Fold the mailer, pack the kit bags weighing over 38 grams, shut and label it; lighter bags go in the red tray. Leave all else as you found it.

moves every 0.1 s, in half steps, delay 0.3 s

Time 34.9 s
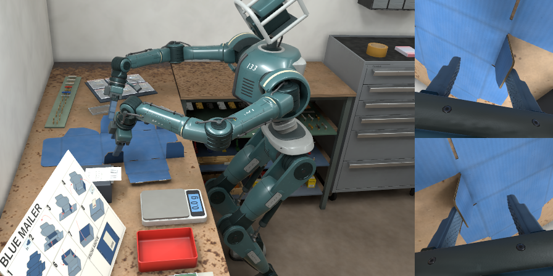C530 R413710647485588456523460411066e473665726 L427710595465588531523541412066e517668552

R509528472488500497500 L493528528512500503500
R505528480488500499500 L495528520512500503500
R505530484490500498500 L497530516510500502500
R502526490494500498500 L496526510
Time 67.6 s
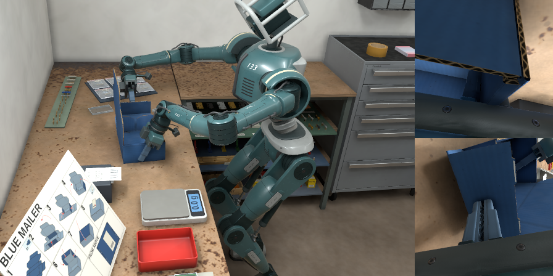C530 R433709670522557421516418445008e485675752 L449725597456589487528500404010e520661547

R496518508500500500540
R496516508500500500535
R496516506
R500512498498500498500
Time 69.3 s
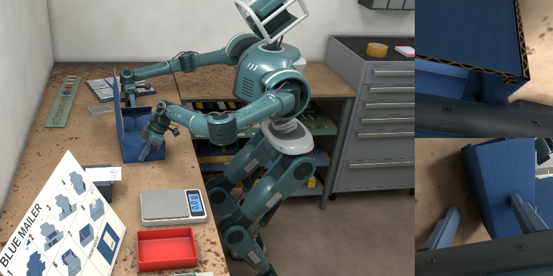C530 R433715668525540412511409461074e486684749 L449725597456589487528500404009e520661547

R509474470526500509500
R508476464524500507500e484464493
R510484459524500507500e479464485
R510492457526500507500
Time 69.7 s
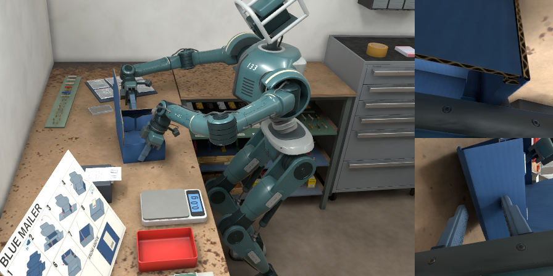C530 R434712666523551417514414451045e485680750 L449725597456589487528500404010e520661547

R510500459528500509500
R508506466528500509500 L500512502
R505506480518500505500
hold
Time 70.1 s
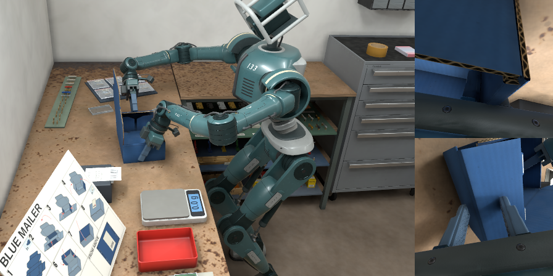C530 R436708657520567428518426436045e481672747 L449725597456589487528500404010e520661547

R498502502502500500500
hold
hold
R500508498519504515500
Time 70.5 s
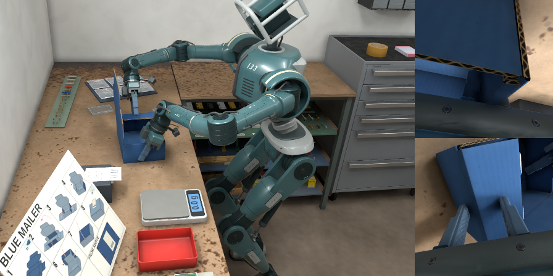C530 R438708652517577438521436426045e478669742 L449725597456589487528500404009e520661547

R500514494539508530500
R500512492548510536500
R500514494546510538500
R500520496542510542500e484458463
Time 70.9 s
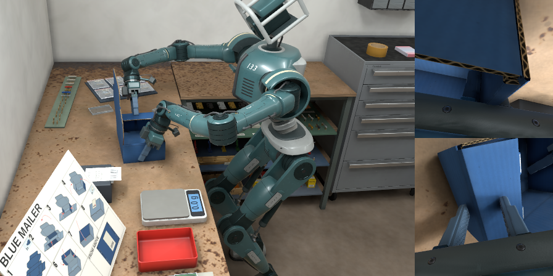C530 R438709653513581442523441423045e478667742 L449725598456589487528500404010e520661547

R500526496536508544500
R496530498528506543500
R490534498520504539500
R482536497509502530500
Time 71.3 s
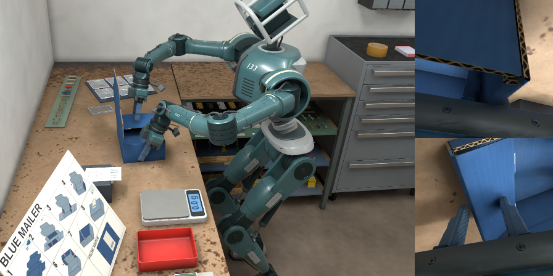C530 R438712651485595473528478407045e474658736 L449725598456589487528500404009e520661547

R476534495501500518500
R482522497
hold
hold
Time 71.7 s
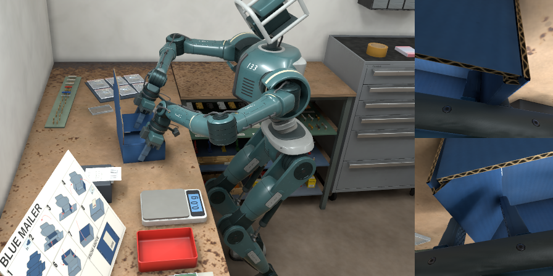C530 R436718651458590488527500404045e473657730 L449725598456589487528500404009e520661547

hold
hold
hold
R498502502
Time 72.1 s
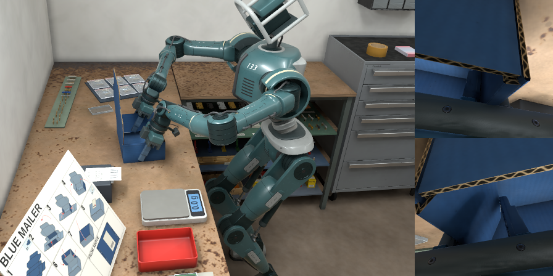C530 R434721650455588487528501404045e473659729 L449725598456589487528500404009e520661547

hold
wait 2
R495502514500500500460
R491502524500500500460
R493500520500502500460
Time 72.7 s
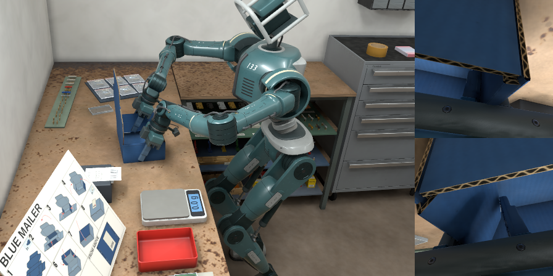C530 R434721650455588487528500404045e473659730 L449725598456589487528500404009e520661547

R496498510500502500463
hold
R498498504
hold
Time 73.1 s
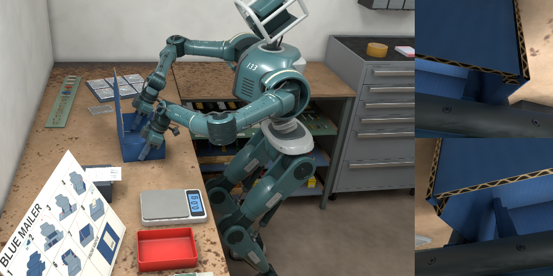C530 R433721653455588487527500404024e473659732 L449725599456589489527501404009e520661548

hold
hold
hold
hold
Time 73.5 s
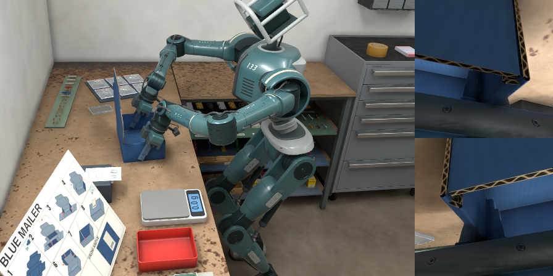C530 R433721655455588488527501404009e474659733 L449725599456589488528501404009e520661547

hold
R502510496498498500508
R502520496
R500532496
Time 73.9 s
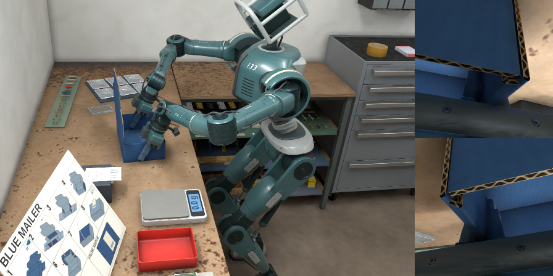C530 R433721655454588489527502404008e474659733 L449725599456589488528501404009e520661547

R496540496500500498508
R496546496e497514488
R494548496
R494546496
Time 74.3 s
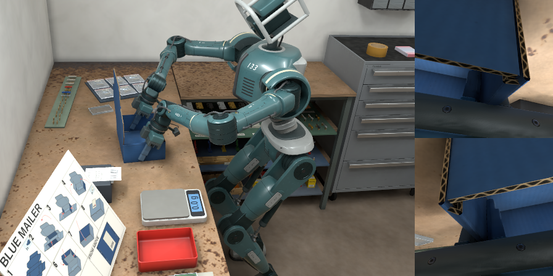C530 R433723654453588488527501404010e474660733 L449725598456589487528500404009e520661548

hold
hold
R498518498500500502515 L496504498500502502515
R502494500 L494490498
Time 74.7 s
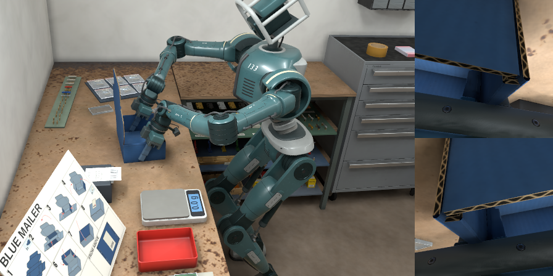C530 R433725654455589488527500404010e473660732 L449725598456589487529500404009e519662548

R502452500 L494452496
R500412500 L498414498e502452494
R500392500 L500394500498500502500
R500400500e502450504 L500402498
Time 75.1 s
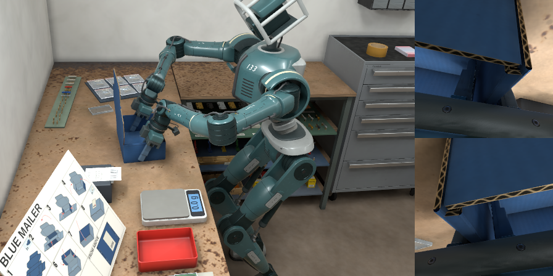C530 R433723654456589488527501404025e473660732 L449723598456589488528501404024e520661547

R500440500e502466502 L500442498
R500480500 L500480498
hold
hold
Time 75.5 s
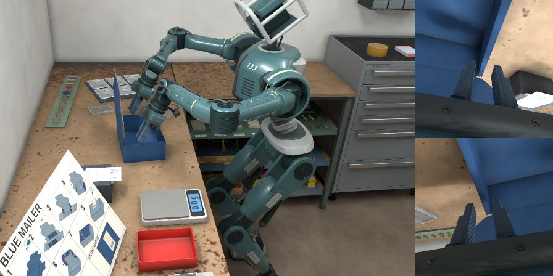C530 R433704654455588487527500404025e474651734 L449704598455588487527500404024e520651546

hold
hold
hold
R502502498 L502502500
hold
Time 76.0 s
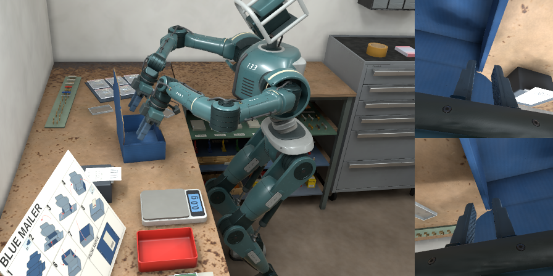C530 R433701654454588488527500404025e474649734 L449701598455588487528500404024e521650546

hold
hold
R490490547498526494540 L533490474502500494500
R480480593496554490540 L568480447503502488500
R477474611495566488540e520484551 L583474436503502486500
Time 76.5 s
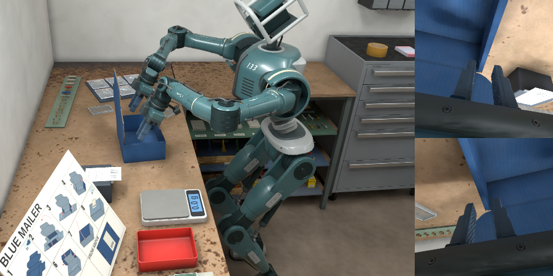C530 R433701654454588488527500404025e474649734 L449701598455588487528500404024e521650546

R483478609495564488540 L583474436503502484500
R489478609495564488540 L583474436505502484500
R499478608495562488540 L585474436503502484500
R511478608498558490540 L585476438503502484500
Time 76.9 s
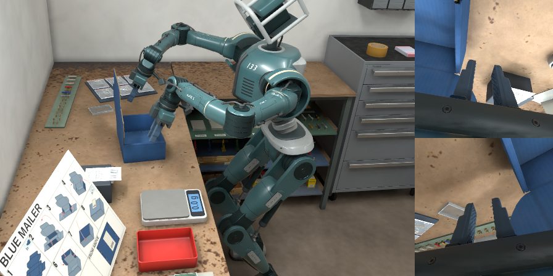C530 R430697672459591501490497401028e477648741 L462697587462592489527500404024e531648538

R519480607498556490540 L583476438503502484500
R527480605496556490532e536492552 L583474436503502486500e591498474
R533480603496556490500e541492554 L577476440503502486500e583498482
R537480604498554490500e542496552 L548484464502502490500e550498492
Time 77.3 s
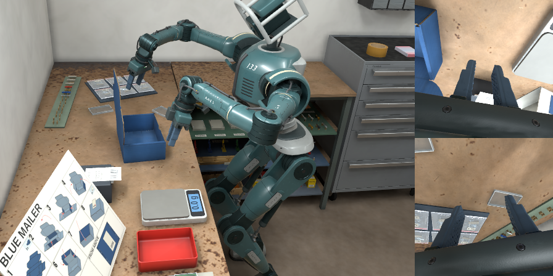C530 R431693696470594514447496415064e482647752 L480692574472596493525500403024e549648528

R534482597498550490500 L517496487
R521490561498532494500 L502500500500500498500
hold
R500500500502500498500
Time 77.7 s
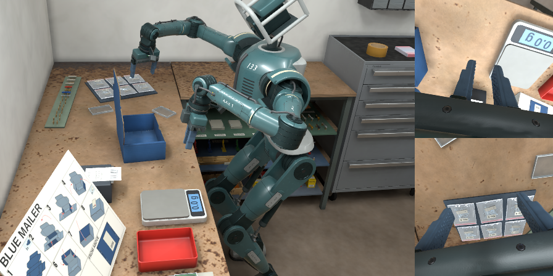C530 R438688718484597520418499443092e491646764 L493687564479598495524500403024e565648524

hold
hold
hold
hold
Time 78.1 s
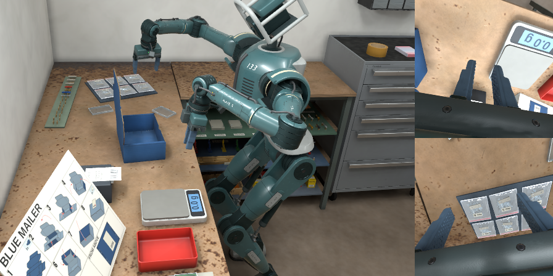C530 R440687723489597521413500451092e495646767 L493688564480598495524500403024e565648524

R492514536498502500500
R483528575496502498500
R480536593496504498500
R482536591496504498500
R482534589 L500502498
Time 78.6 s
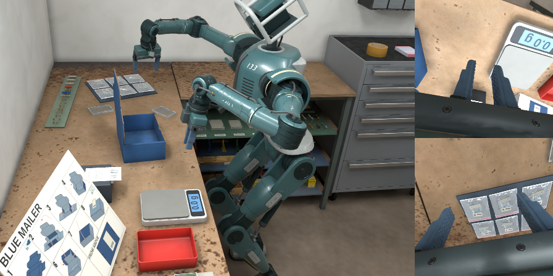C530 R439688725489597521413500451092e496647768 L493688564480598495524500403024e565648524

R482534589496502498500
R482534589496504498500
R484532583496504498500
R488520553
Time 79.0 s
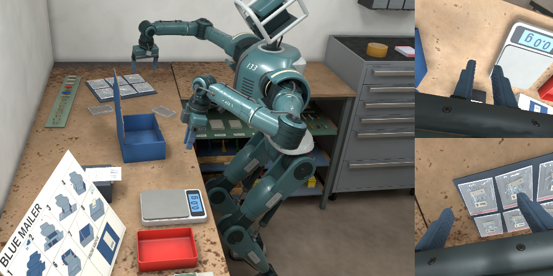C530 R436695743491598518411500454092e503651775 L493688564480598495524500403024e565648524

hold
L500500500
hold
hold
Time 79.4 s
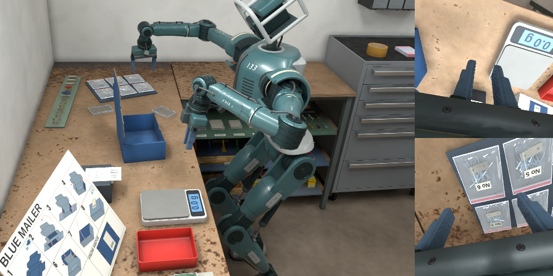C530 R432702761492599515410500456092e507653777 L493688564480598495524500403024e565648524

hold
hold
R500498498
hold
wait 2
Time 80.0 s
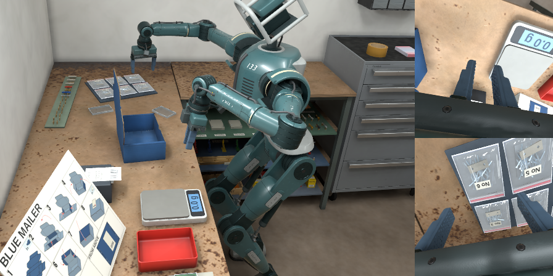C530 R432702761492598515410500456092e507653777 L493688564480598495524500403024e565648524

R502540502
R504580504e502510504
R504588504e500510502
R502570502e498510500
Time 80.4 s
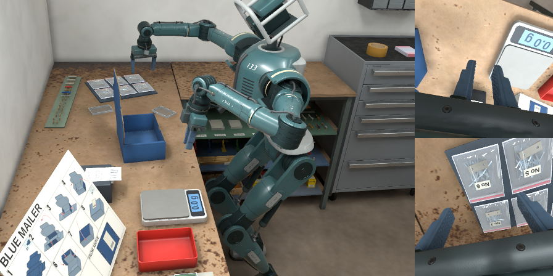C530 R432702761492598515410500456092e507653777 L493688564480598495524500403024e565648524

R502556500e496510498
R500544500500498500500
R500526500
hold
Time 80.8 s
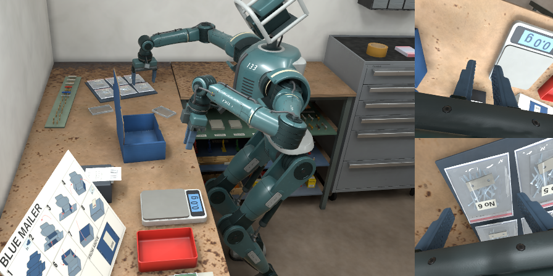C530 R433720762492598516410500456092e507655777 L493688564480598495524500403024e565647524

hold
hold
hold
R500500500500500500487
hold
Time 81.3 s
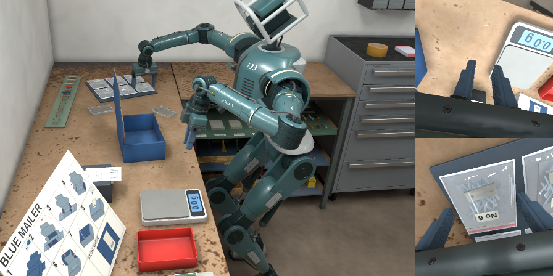C530 R433724762492598516411500455092e507656777 L493688564480598495524500403024e565648524

hold
hold
R500492500
R500458500500500500496
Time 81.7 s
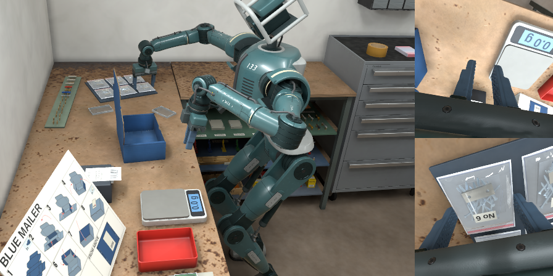C530 R433724762492598516411500455081e507656777 L493688564480598495524500403024e565648524

R500420500
R500400498
R502402496500498500500
R509418486502490498500
R521436469502478498500
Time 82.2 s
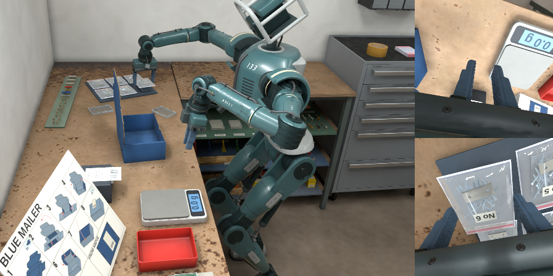C530 R433716762492598515411500455081e508655778 L493688564480598495524500403024e565648524

R532456448500464500500
R541472432498452500500
R548484422500444498500
R552488418500440498500
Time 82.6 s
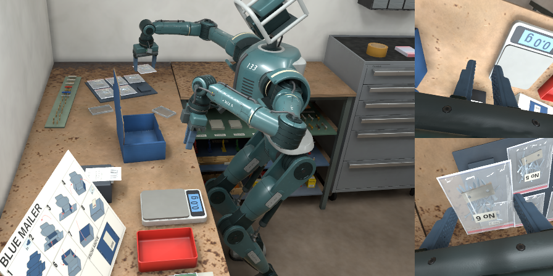C530 R434699759491598516413500450081e509652778 L493688564480598495524500403024e565648524

R554492413500440498500
R554492413498440498500e504492500
R552492414498440498500
R552490414500440500500
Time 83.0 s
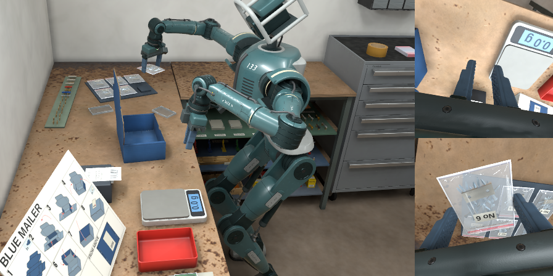C530 R445693742486598511442500418081e512652780 L493688564480598495524500403024e565648524

R554492413500438500500
R552492420498442498500
R532494450498464498500
R511498481
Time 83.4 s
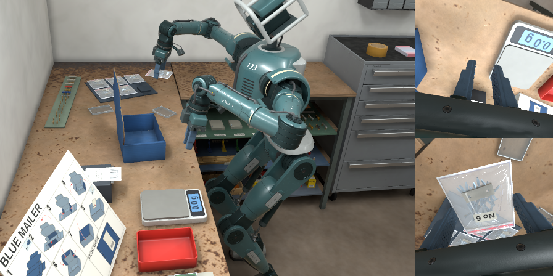C530 R456691724482598504483501401081e511651780 L493688564480598495524500403024e565648524

R500500498
hold
hold
hold
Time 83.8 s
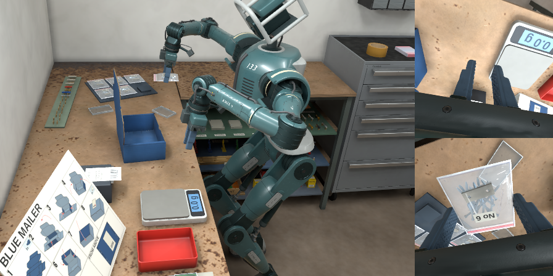C530 R463690712482598498512500401081e508650778 L493688564480598495524500403024e565648524

B500501502
B501503509
B503506519
R500500498502500500500 B504509529
B505512539
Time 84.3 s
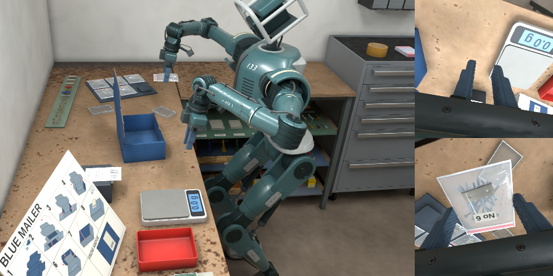C530 R463690712483598498511500401081e508650778 L493688564480598495524500403024e565648524

B506515548
B507518556
B508520563
B508522569
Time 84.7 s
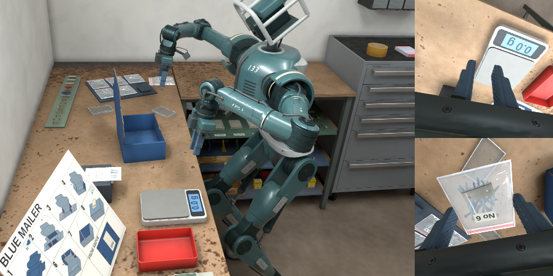C530 R459690699483598497519500402081e498650768 L501688554480598493532500405024e575648520

B509523574
B509524577
B509525580
B509526581
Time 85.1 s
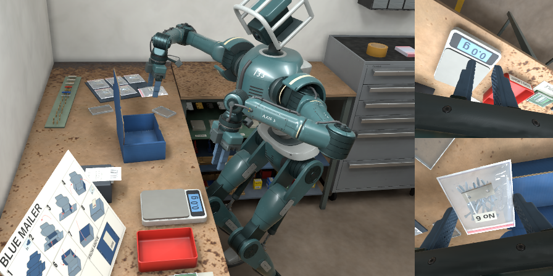C530 R452690668484599494537500407081e478650743 L521688533482598490549500413024e600648513

B510526581
B510525579
B509524577
B508523573
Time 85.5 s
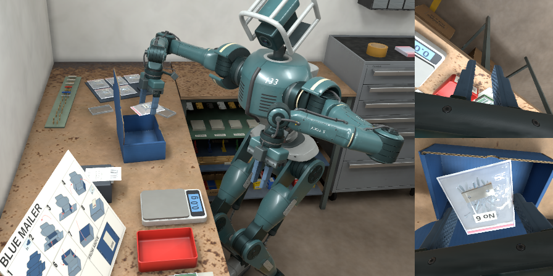C530 R453690627486599491558501418081e460650706 L551688512485598486568500427024e633648512

B508521568
B508519561
B507517554
B506515546
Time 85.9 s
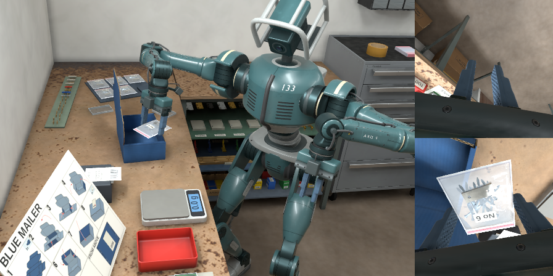C530 R463690589488599488575501434081e452650667 L585688500488598483583500444024e665648519

B504512537
B503508527
B502505518
hold
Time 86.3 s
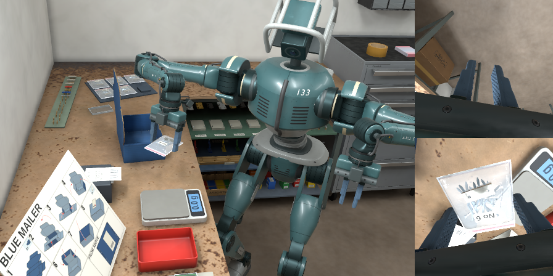C530 R475690563490599486585501447081e451650639 L611688495491598481591500459024e686648527

hold
hold
hold
hold
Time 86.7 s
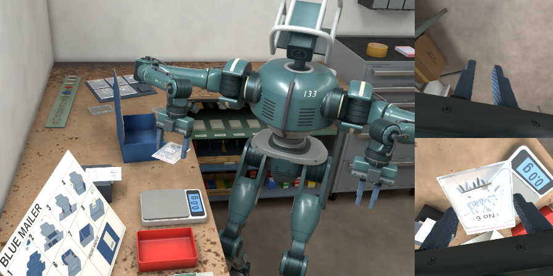C530 R481690555491599485588501453081e452650629 L620688495492598481593500464024e693648532

R498508458500470500500
R494518416500440500500
R493524398502430500500
R494526404500432500500
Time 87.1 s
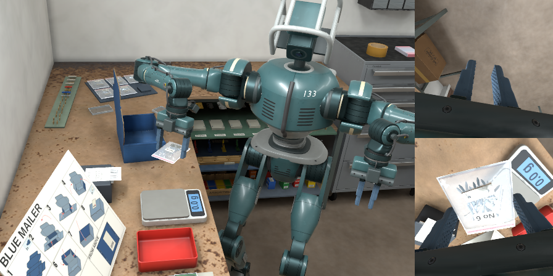C530 R481690555491598485588500452081e452650629 L620688495492598481593500464024e693648531

R494540422498444500500
R495560444498458500500
R497582470500476500500e503522480
R499596488500490500500e504524492
